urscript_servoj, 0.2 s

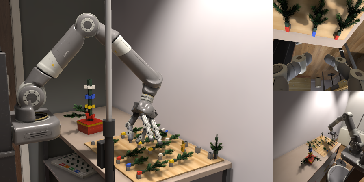R joints 11 34 -7 102 -38 79 45, 465 -206 925, -44 -18 -88, 26 -96 7, 26, tips 0 -26 176, 30 125 156, 0 23 178, -30 125 157. Torso joints 738. Base. Camera -204 -1408 1436, 48 85 -21, 87 -49 1
servoj([0.1966, 0.5897, -0.1135, 1.7862, -0.6644, 1.3842, 0.7833])
rq_move(212)
set_thumb([0.000, -0.026, 0.176])
set_index([0.030, 0.125, 0.156])
set_middle([0.000, 0.023, 0.178])
set_ring([-0.030, 0.125, 0.157])
set_torso([0.738])
set_base([0.000, 0.000, 0.0000])

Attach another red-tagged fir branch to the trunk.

servoj([0.2539, 0.6812, -0.1455, 1.7211, -0.6386, 1.3524, 0.7907])
set_index([0.030, 0.126, 0.156])
